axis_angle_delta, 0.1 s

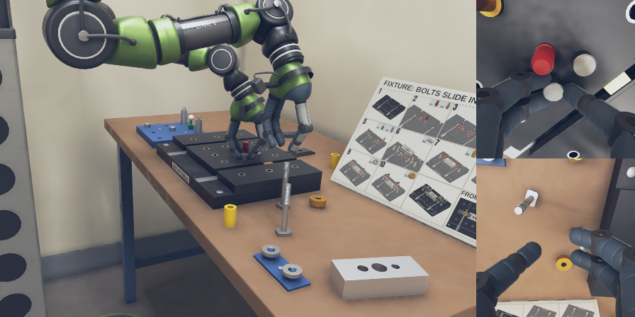R 381 -299 173, 0 0 -100, -17 99 0, 26, tips 0 -22 146, 12 21 146, -12 21 146. L 434 -57 66, 0 0 -100, 63 -78 0, 10, tips 0 15 145, 12 -13 146, -12 -13 146. Base. Camera -80 -953 413, 46 83 -33, 88 -47 5

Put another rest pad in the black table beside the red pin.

right position: 0.0 0.0 0.0; gripper: 2.7; thumb: 0.0 0.0 0.0; index: 0.0 0.0 0.0; middle: 0.0 0.0 0.0
left position: 0.0 0.0 0.0; rotation: -0.07 -0.86 -0.50 0.1; gripper: 1.5; thumb: 0.0 0.3 0.0; index: 0.0 -0.3 0.0; middle: 0.0 -0.3 0.0
base: 0.0 0.0 0.0
